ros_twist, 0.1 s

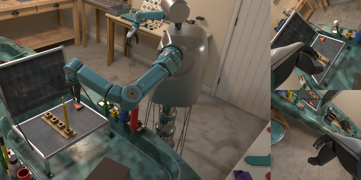R 363 -459 249, -24 -20 -95, 73 61 -31, 43, tips 15 18 125, 24 76 126, 6 76 125. L 454 427 299, -17 15 -98, -65 73 22, 34, tips 15 -22 125, 24 -71 125, 6 -71 125. Base. Camera -17 1386 1066, 15 -82 -55, -97 -22 6

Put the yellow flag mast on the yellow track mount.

right_twist: {linear: {x: 0.000, y: 0.000, z: 0.000}, angular: {x: 0.00, y: 0.00, z: 0.00}}
right_gripper: {position: 0.043}
right_thumb: {thumb_x: 0.000, thumb_y: 0.000, thumb_z: 0.000}
right_index: {index_x: 0.000, index_y: 0.000, index_z: 0.000}
right_middle: {middle_x: 0.000, middle_y: 0.000, middle_z: 0.000}
left_twist: {linear: {x: 0.216, y: -0.082, z: 0.022}, angular: {x: -0.23, y: -0.09, z: -0.27}}
left_gripper: {position: 0.034}
left_thumb: {thumb_x: 0.000, thumb_y: 0.000, thumb_z: 0.000}
left_index: {index_x: 0.000, index_y: 0.000, index_z: 0.000}
left_middle: {middle_x: 0.000, middle_y: 0.000, middle_z: 0.000}
cmd_vel: {linear: {x: 0.000, y: 0.000}, angular: {z: 0.00}}
